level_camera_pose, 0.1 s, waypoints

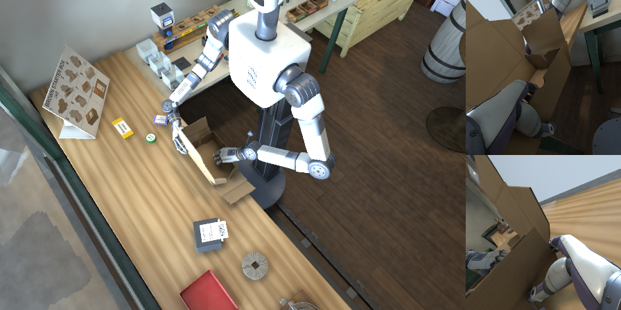R -186 1384 893, 84 37 -40, -45 5 -89, 96, tips 14 -12 123, 21 106 124, 4 106 125, -12 107 121, -28 104 102. L -13 1433 824, -14 98 13, 98 16 -14, 60, tips 16 -13 124, 21 -84 125, 4 -91 124, -12 -84 122, -28 -82 109. Base. Camera 2244, 1 86 51, 100 -2 0
R454846473584537460455505411096t500500500i500500500m500500500r500500500l500500500 L497858456486598513598516486060t500500500i500500500m500500500r500500500l500500500 B500500500

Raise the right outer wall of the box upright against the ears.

R454846472582534453448508415096t502500500i500499500l500501500 L498861456489599513598512487056t499500500i500501500m500506501r500504500
